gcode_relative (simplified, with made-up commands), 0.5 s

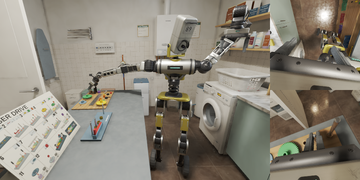R 35 -914 74, 10 -67 -73, -99 -15 0, 9. L 229 332 466, 0 0 -100, 0 -100 0, 110. Base. Camera 1208 17 507, -90 -30 -32, -30 95 -3

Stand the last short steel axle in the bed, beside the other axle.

T1 G91 G1 X7.4 Y7.4 Z21.6 A0.0 B0.0 C0.0 S0.0
